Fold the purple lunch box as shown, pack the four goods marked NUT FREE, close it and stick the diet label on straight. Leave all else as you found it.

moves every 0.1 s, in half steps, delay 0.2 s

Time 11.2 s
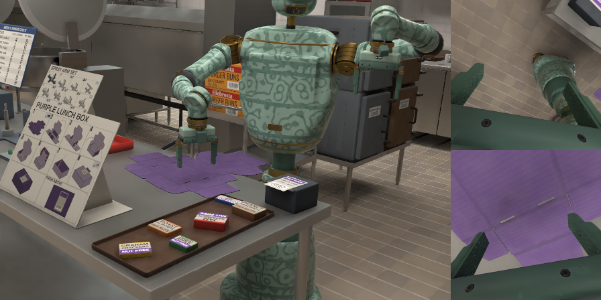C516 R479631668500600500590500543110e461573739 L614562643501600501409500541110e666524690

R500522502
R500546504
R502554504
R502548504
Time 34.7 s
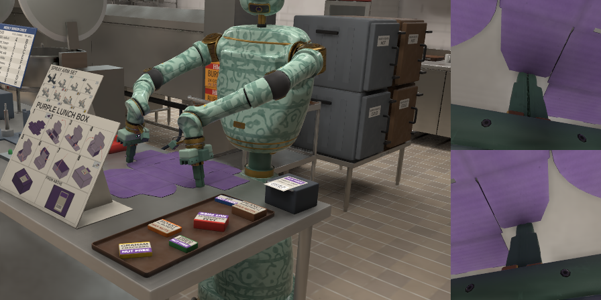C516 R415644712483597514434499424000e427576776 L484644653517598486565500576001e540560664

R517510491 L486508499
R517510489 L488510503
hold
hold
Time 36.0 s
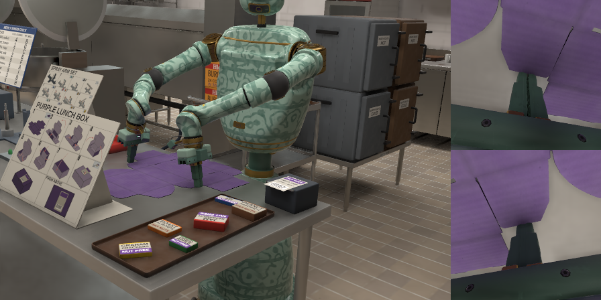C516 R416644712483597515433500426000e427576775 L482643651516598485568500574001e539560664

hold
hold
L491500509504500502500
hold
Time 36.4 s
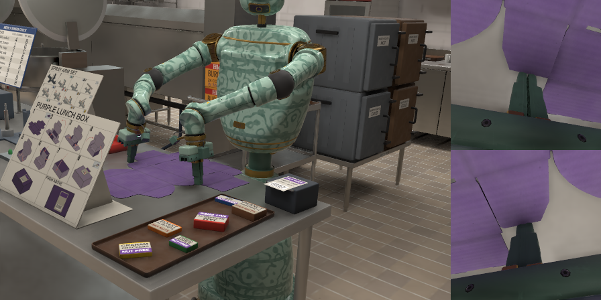C516 R416644712483597515433500426000e427576775 L482641651511599489567501574001e543559662

L491498509506500504500
R513508493 L491490511515500515500
R510508495 L489482511522502524500
R508508497 L485474515517502517500
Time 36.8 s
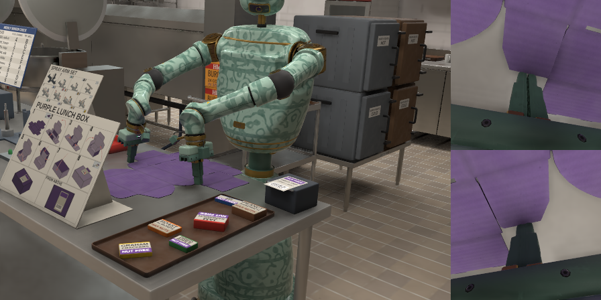C516 R416644712483597515433500426000e427576775 L482641651509599491567501574001e543559662

R500508502 L487470511
R500508504 L483470515
L480472518
L478480520
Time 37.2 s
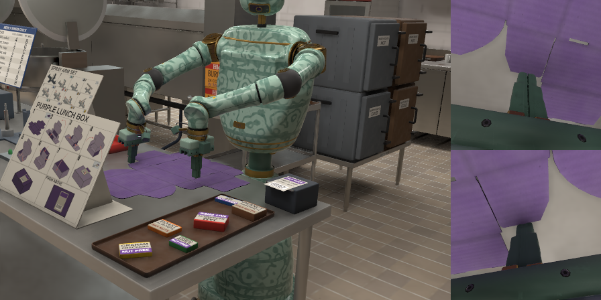C516 R417644712484598514433500426000e427577775 L479635654500600500568500574000e548557659

L476488522
L474498524
L472508526e469500516
L465510531
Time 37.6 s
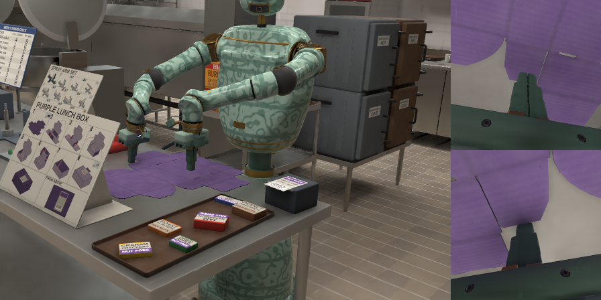C516 R417644712485598513433500426000e427577776 L474631658500600500567500574000e544555660

L461508533
L461516537
L463524533
L470532528
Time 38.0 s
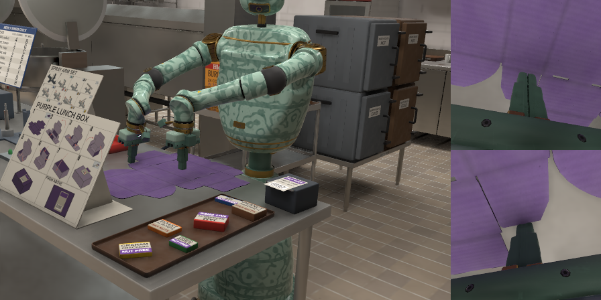C516 R417644712485598513433500426000e427577776 L467634665500600500567500574000e537556665

L478536520
L489534511
L494528505
L498518502
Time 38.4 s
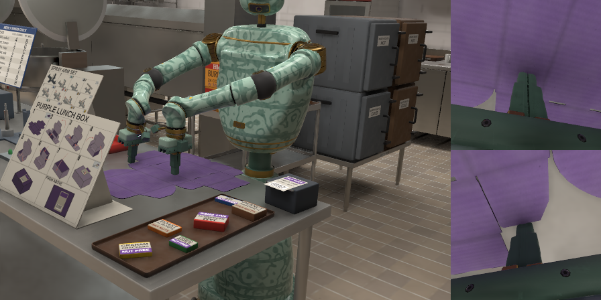C516 R417644712485598513433500426000e427577776 L461641671500600500568500574000e529561671

L500512502
L500510500
L498508502
R502506500 L496510504
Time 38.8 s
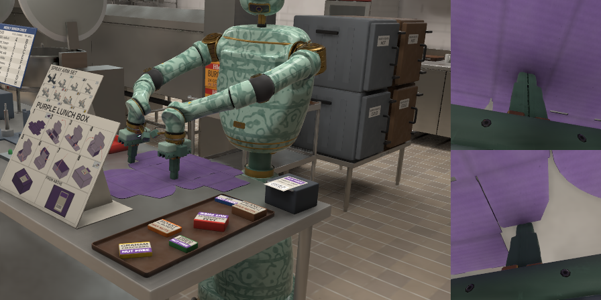C516 R417644712485598513433500426000e427577776 L460644671500600500567500574000e528564673

R506506496 L494510505
R508504495
R508500495
R506496496
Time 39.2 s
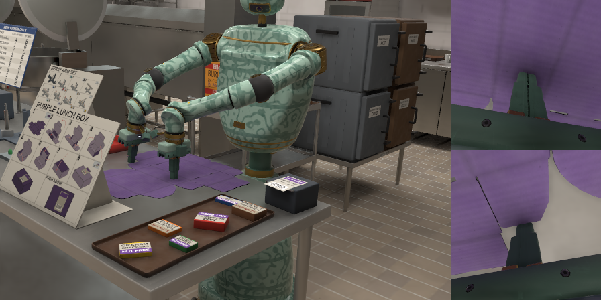C516 R417644712484598514433499426000e427577775 L460644671500600499567500574000e528564674

R506490496498500496500
R506486496495500492500
R506486496489500487500
R504490496
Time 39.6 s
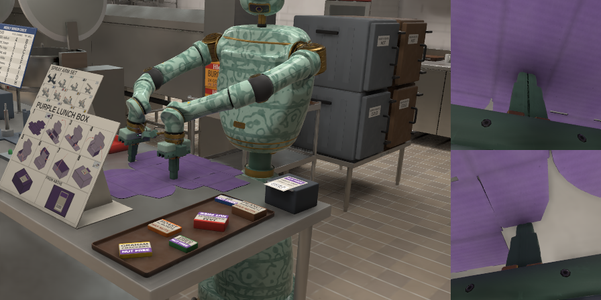C516 R417643712485598514432500426000e427576775 L460644671500600499568500574000e527564674

R504496496
hold
hold
R506490495489500487500
R507480493480500476500
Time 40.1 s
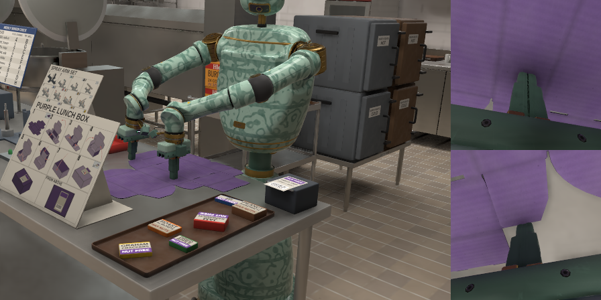C516 R417641712489599510432500426000e425576778 L460644671500600499568500574000e527564674

R511474489483500483500
R513470487 L498510504
R517470483 L500510502
R522472480 L502510500
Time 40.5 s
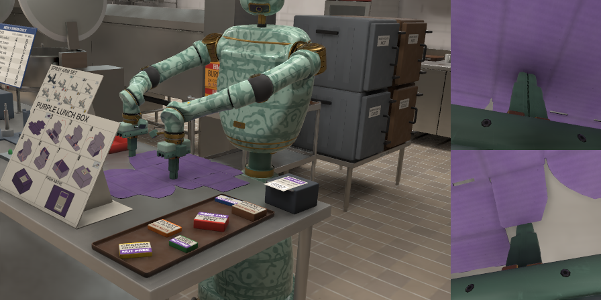C516 R418638711499600500432500426000e423575783 L460644671500600499568500574000e527564674

R522480478
R522488478500500498500 L504510498
R526500476
R528508474
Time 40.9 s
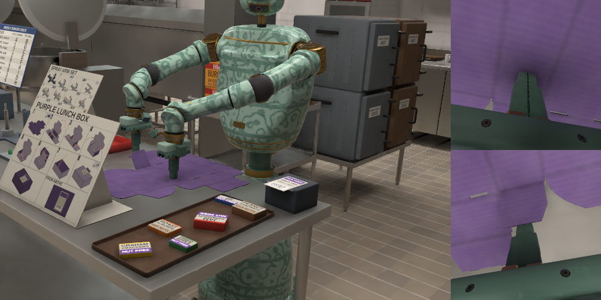C516 R423632707500600500432499426000e423573779 L460644671500600500568501574000e528564673

R533510469
R539508465
R539516465
R537526467
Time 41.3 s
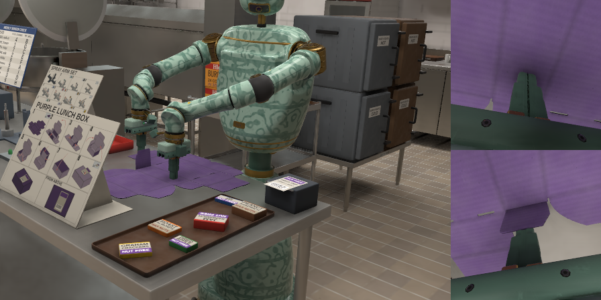C516 R429633701501600500432500426000e426573773 L460644671499600500568501574000e528564673

R530534472 L504508498
R522536480 L504506498
R511532489 L504504498
R504526494
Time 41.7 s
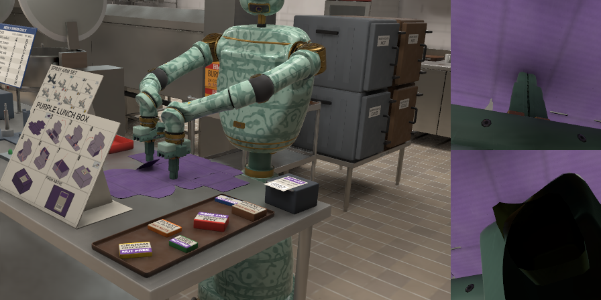C516 R437638694501600500432501426000e433576766 L460644671499600500568501574000e528564673

R502516498
R502506502 L504500498
R499472508 L506480498502500502500
R499434518 L510456497504500504500
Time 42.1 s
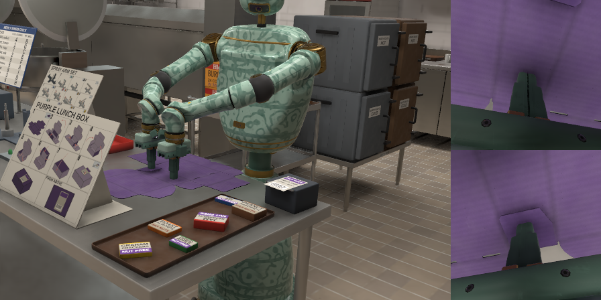C516 R438643692501600500432500426000e436578764 L460644671499600500568501574000e528564673

R517414537 L512438499509500511500e537462463
R543426562498498500500 L514432503517500517508e554464456
R568462576486496497500 L513438519518500520500
R585494585472496496500 L509448537520500520516
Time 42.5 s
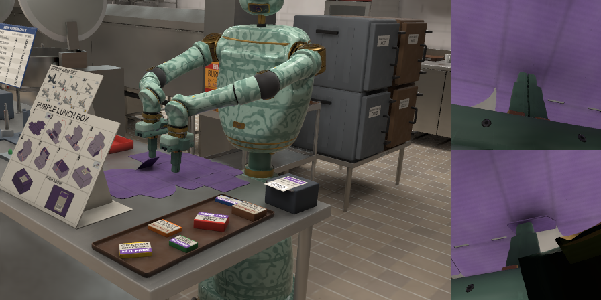C516 R440631696500600499432499426000e430573769 L462636671495600503567501574000e534559667

R597510594464494493500 L503470556520500522500
R602512599462492493500 L498496570520500522511
R606514599460492493500 L495524562520500522500
R605516595462492493500 L490544545520500520504
